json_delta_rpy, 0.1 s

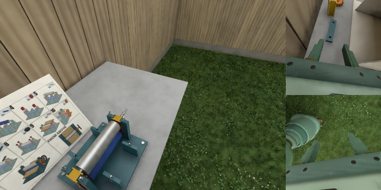R 321 -423 303, 1 1 -100, 39 -92 0, 76. L 432 590 47, 70 -43 -58, -52 -85 0, 49. Base. Head -6 43. Camera 154 -8 565, 73 -7 -68, -10 -100 0

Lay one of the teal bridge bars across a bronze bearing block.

{"left": {"position": {"x": 7.6, "y": -2.7, "z": -3.4}, "rotation": {"roll": -0.4, "pitch": -0.3, "yaw": 0.5}}}
